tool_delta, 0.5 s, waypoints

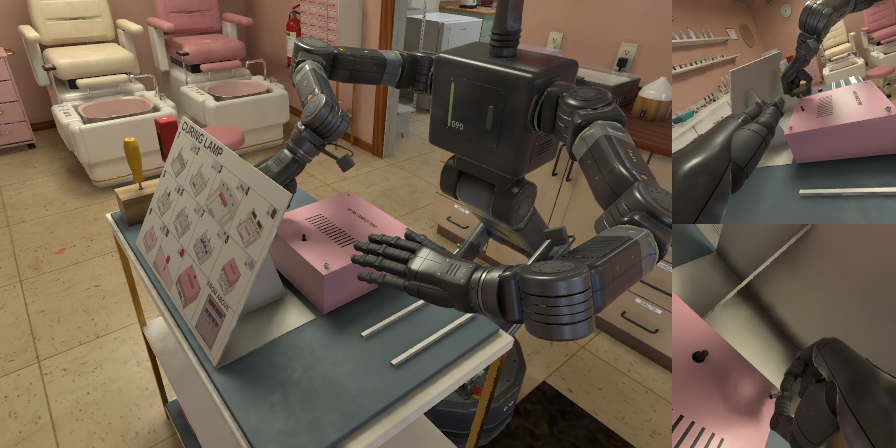R -125 458 769, -19 96 19, -79 -4 -61, 0, tips 18 35 106, 19 54 107, 6 44 64, -10 42 58, -21 41 52. L 128 429 511, -19 85 49, 80 42 -43, 30, tips 55 -104 74, 27 -144 97, 4 -154 102, -18 -145 98, -40 -122 85. Base. Camera 577, 1 53 85, 100 -2 0

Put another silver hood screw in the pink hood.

R502499506500500500500t501503498i500497498m500500500r500499500l500500500 L500500500t500500500i500501500m500500500r500500500l500500500 B500500500
